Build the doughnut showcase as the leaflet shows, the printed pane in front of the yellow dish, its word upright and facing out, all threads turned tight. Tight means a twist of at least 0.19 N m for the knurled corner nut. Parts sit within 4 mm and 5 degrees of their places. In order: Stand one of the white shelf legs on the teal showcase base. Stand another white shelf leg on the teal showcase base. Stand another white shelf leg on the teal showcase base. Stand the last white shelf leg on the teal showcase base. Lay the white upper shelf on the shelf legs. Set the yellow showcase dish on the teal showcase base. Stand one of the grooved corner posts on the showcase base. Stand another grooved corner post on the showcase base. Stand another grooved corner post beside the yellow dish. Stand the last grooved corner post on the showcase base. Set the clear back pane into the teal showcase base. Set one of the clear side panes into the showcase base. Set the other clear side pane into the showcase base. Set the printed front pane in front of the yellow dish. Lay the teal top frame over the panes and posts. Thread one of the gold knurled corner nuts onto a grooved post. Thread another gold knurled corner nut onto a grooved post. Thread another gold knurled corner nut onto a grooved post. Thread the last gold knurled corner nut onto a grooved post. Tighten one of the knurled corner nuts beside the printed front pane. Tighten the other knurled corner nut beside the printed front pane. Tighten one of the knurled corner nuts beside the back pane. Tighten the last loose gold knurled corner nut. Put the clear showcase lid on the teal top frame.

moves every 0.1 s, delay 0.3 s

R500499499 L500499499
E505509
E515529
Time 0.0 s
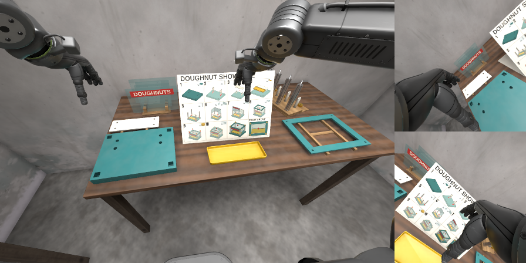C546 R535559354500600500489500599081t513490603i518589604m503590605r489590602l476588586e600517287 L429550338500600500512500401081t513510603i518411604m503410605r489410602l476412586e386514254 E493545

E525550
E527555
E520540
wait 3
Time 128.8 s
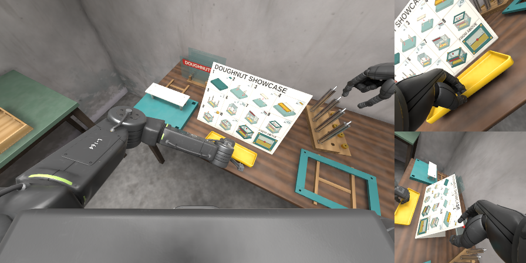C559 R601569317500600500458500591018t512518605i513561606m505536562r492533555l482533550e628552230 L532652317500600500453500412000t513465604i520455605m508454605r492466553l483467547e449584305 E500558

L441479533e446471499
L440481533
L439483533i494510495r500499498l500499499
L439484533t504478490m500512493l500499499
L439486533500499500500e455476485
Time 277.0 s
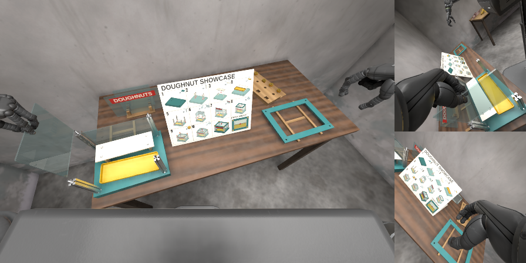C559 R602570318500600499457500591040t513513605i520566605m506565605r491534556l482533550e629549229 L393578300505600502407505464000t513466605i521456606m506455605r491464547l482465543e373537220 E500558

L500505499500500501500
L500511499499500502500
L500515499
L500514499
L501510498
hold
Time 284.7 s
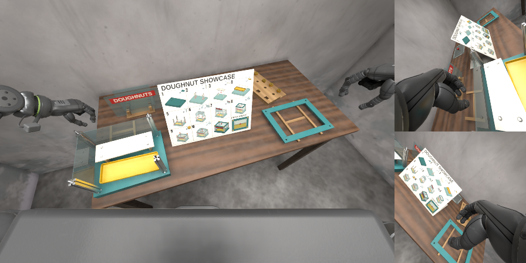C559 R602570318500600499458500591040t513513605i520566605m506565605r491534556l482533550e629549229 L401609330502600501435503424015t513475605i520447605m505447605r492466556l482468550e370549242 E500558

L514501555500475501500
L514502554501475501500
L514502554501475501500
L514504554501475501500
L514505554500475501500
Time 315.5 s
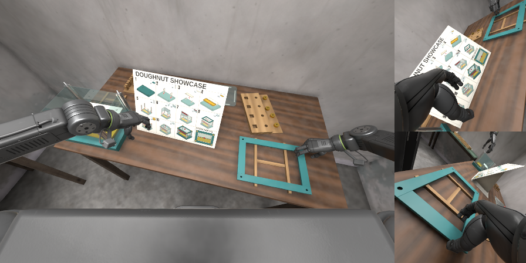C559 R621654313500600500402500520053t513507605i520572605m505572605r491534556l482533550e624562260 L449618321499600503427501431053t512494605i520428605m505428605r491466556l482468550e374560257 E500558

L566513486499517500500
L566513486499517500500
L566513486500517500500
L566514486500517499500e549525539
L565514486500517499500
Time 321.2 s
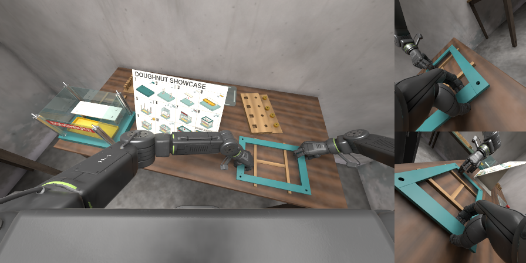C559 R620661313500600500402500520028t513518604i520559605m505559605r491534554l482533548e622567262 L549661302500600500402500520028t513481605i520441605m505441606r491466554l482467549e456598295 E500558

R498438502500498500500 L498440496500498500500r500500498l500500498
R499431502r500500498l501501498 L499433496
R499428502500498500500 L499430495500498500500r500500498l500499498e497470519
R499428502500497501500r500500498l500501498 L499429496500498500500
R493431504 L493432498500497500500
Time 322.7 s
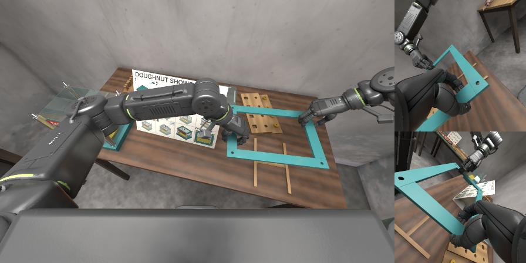C559 R597607325500600500401500512028t513519604i520559605m506559606r492535548l482535543e627551252 L526607308500600500401500512028t513481605i519441606m505440605r492465548l482466543e430576307 E500558

R431480512501498500500e486493537 L433482506e445483473
R431481510501498500500e484494538 L433482504500497501500e446483468
R430481507501497500500 L432483501e448484463
R430482505 L432483498499498501500e450483459
R430482502500498501500 L432484496499498501500
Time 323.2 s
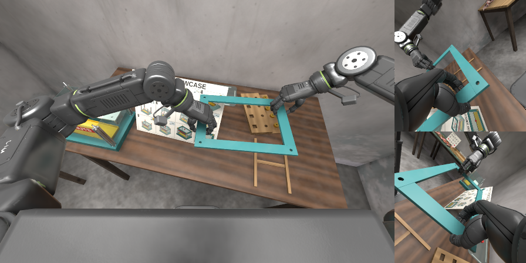C559 R570599332500600500400500509028t513519604i520559605m506559606r492535547l482535543e624550265 L500599313500600501400500509028t513481605i519440606m505440605r492465548l482466543e407570299 E500558

R430483499500498501500 L432484494499498500500
R430483497500497501500 L432484491499498500500
R430484494e467489539 L432485488500497501500
R430485492501497500500e464487538 L432486485
R430486489e462487536 L432487483500498501500
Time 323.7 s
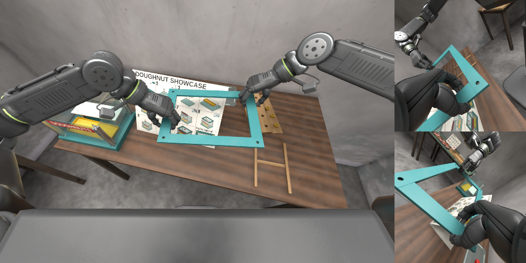C559 R542592334500600500400500505028t513519604i520559605m506559606r492535547l482535543e615547281 L473592313500600501400500506028t513481604i519440606m505440605r492465548l482466543e386563281 E500558

R431486486501498500500e458488535 L433487481499498501500
R431487484500498501500e457488532 L433487479499497501500
R432488481500497501500e453486530 L434489476
R433490479e452487527 L435490474500498500500
R434491477500498500500e448487525 L436492471499498500500
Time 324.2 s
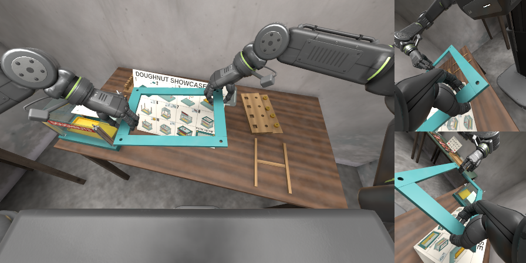C559 R514586332500600500400500502028t513519604i520559605m506559606r492535547l482535543e601543296 L445586307500600501400500502028t513481604i519440606m505440605r492465548l482466543e373553256 E500558

R436497476500498501500e446490522 L438497470499497501500
R440505475500497501500e449493518 L442506470499497501500
R452522480e457504514 L455521475e508479465
R471540488501498501500 L473540483500498501500
R488550495501498500500 L490549490500498501500
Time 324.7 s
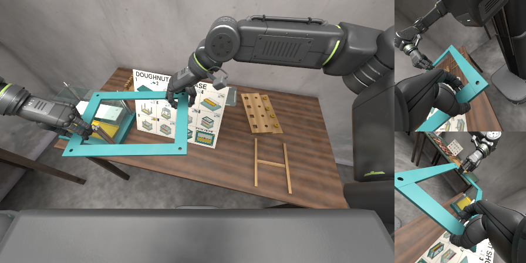C559 R486583324500600500400500498028t513519604i520559605m506559606r492535547l482535543e581537308 L419583297501600501400501499028t513481604i519440606m505440605r492465548l482466543e371541230 E500558

R498548499 L499546495
R501535500500499500500 L502533497500499501500
R501519499 L501518498
R501508498 L501507498
hold
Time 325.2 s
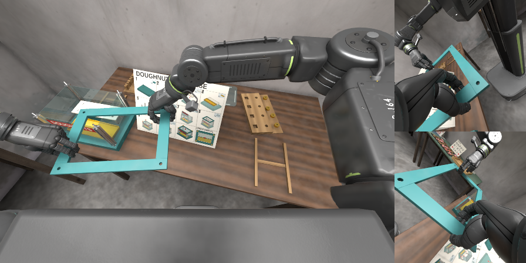C559 R474597319500600500400500495028t513519604i520559605m506559606r492535547l482535543e570543312 L407597291500600500400500495028t513481605i519440606m505440605r492465548l482466543e374535222 E500558

hold
Rt502510498m499493497r500501499
hold
B501504498
B503511496
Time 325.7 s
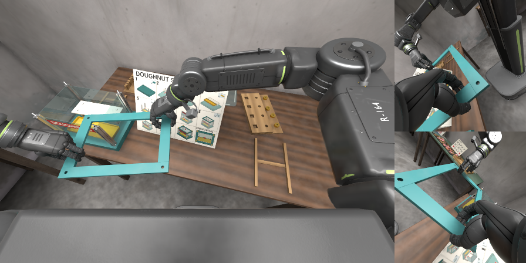C559 R473602319500600500400500495028t513519604i520559605m506559606r492535547l482535543e569546312 L407602290500600500400500495028t513481605i519440606m505440605r492465548l482466543e373536222 E500558

B506520492
B509528489
R498500501500500500500 B512536486
B514543484
B515548482
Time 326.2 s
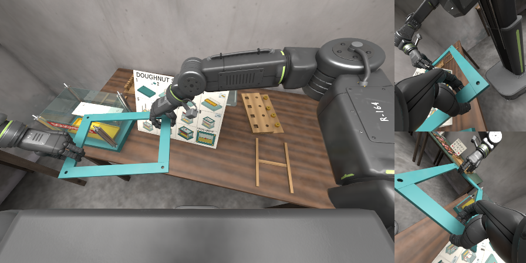C559 R473602320499600500400499495028t514518604i520559605m505559605r492536547l482535543e568546313 L406602290499600500400499495028t513481605i519440606m505440605r492465548l482466543e372536223 E500558

B517553480
B519557478
R501499499 B520561477
B520562476
Rt501510499i500493499 B520563476
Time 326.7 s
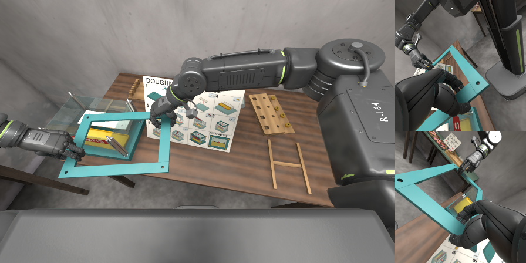C559 R473602320499600500400499494028t514518604i520559605m505559605r492536547l482535543e567546312 L407602290500600500400500495028t513481605i519440606m505440605r492465548l482466543e370536224 E500558

B520562476
B520561477
B519558478
B518554479
B516549481
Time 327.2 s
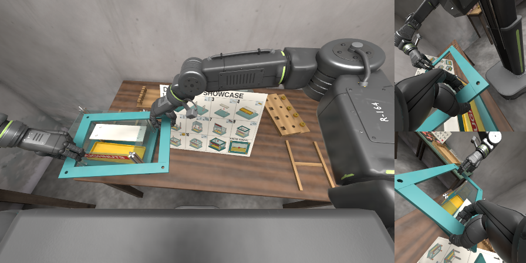C559 R473602319499600500400499494028t514518605i521559606m505559605r492536547l482535543e570546312 L407602290500600500400500495028t513481605i519440606m505440605r492465548l482466543e374536222 E500558

B514543483
B511536486
B509529489
B506521492
B504513495
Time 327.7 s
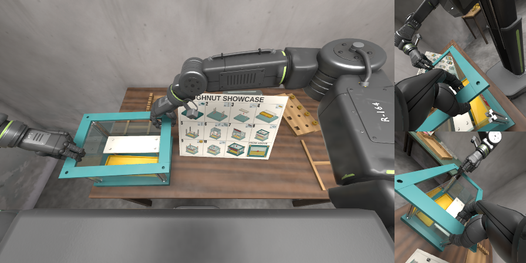C559 R474602319500600500400500495028t514518605i521559606m505559605r492536547l482535543e571546312 L407602290500600500400500495028t513481605i519440606m505440605r492465548l482466543e374536222 E500558

hold
hold
hold
hold
hold
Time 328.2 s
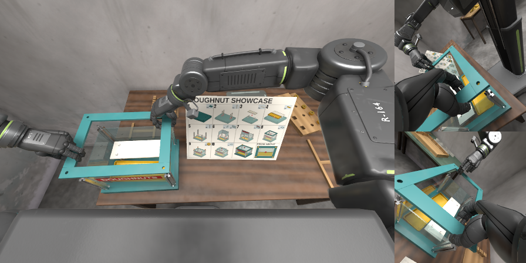C559 R474602319500600500400500495028t514518605i521559606m505559605r492536547l482535543e571546312 L408602290500600500400500495028t513481605i519440606m505440605r492465548l482466543e374535222 E500558

R498510500498500499500 L497510501498500499500
R497520501497500499500 L497519502497500499500
R498526501 L498525502
R500525501498501500500 L500524501498500500500
R501517500i498493498m500494498 L501516500
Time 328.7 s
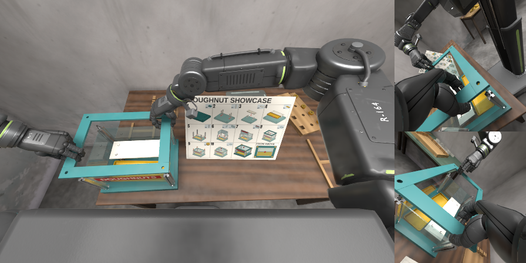C559 R473602320500600499400500495028t514518605i521559606m505559605r492536547l482535543e569546312 L407603290500600500400500495028t513481605i519440606m505440605r492465548l482466543e373536223 E500558

hold
L501501499
hold
hold
hold
